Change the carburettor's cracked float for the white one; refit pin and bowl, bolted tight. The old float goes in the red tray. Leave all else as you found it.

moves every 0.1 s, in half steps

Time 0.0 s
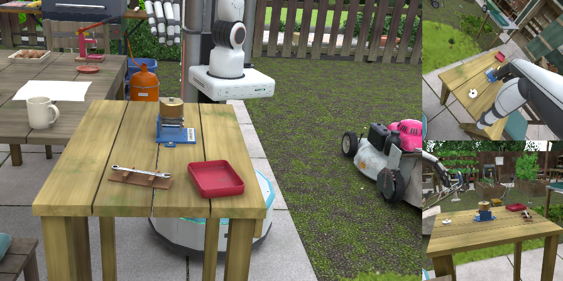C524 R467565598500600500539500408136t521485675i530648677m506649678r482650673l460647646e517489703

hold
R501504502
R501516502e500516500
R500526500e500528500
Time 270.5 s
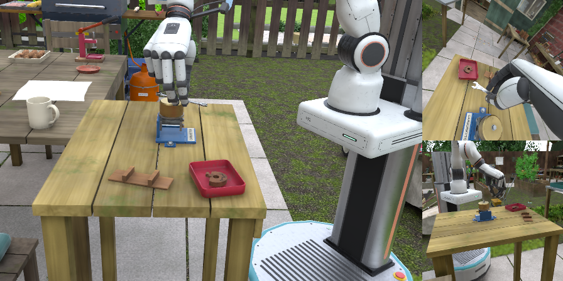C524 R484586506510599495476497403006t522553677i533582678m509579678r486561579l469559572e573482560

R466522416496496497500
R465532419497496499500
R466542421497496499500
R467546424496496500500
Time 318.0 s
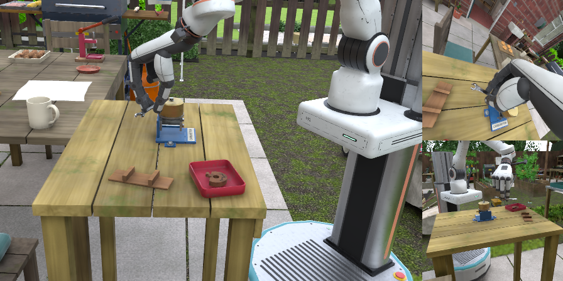C524 R467588498498600506410495544006t522548677i533575677m509576677r486561580l469559572e577484540

hold
R499498503
hold
hold
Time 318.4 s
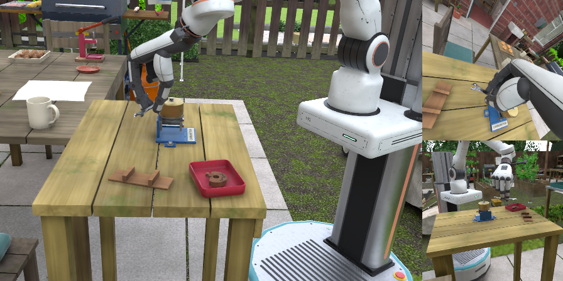C524 R467588498498600506411495544006t522548677i533575677m509576677r486561580l469559572e577484540

hold
R501504488497482499500
R500510475497462499500
R501512472498456501500
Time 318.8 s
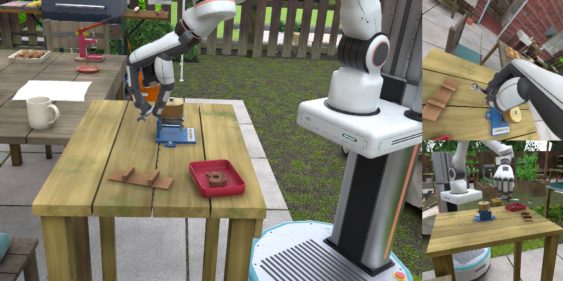C524 R467590495498600505404496528006t522548677i533575677m509576677r486561580l469559572e578483541

R503512471498456501500
R500512470498454501500
R500514470496456502500
R501516472496456502500
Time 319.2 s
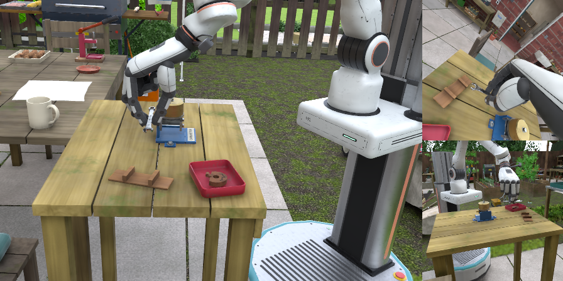C524 R467593488496600503400496495006t522548677i533575677m509576677r486561580l469559572e579482543

R501516472497456499500
R500516473497456499500
R500514475496460500500
R501510479496464500500
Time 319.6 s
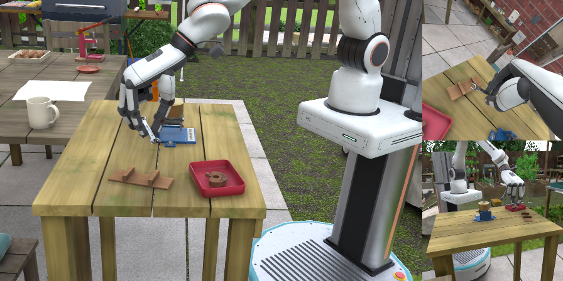C524 R467597482496600501407497464006t522548677i533575677m509576677r486561580l469559572e576483544

R500508482496470502500t500508498m499498500
R498510483498472501500
R500510482497472499500
R500508482497472499500
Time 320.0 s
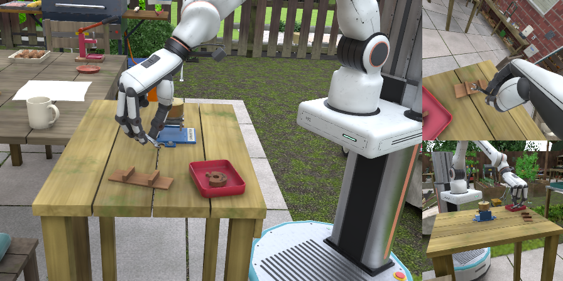C524 R466600478496600500417497445007t521548677i533575677m508577678r486561580l469559572e573485544

R500508482497472499500
R501510479497468499500
R501512477497464499500
R500514475497462499500
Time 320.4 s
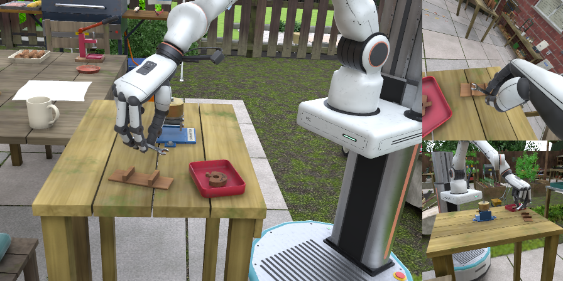C524 R466602474496600500430497429007t521548677i533575677m508577678r486561580l469559572e568488543

R499514471496458500500
R499514471496456500500
R499516471496456497500t501507498i500496498m500496498
R500520470496458497500
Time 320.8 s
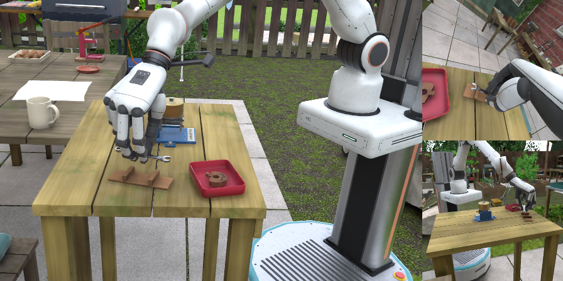C524 R466606467497600498456497410007t521548677i533575677m508577678r486561580l469559572e560495541

R500530478497466499500
R501534484497474499500
R501524493
R502512499
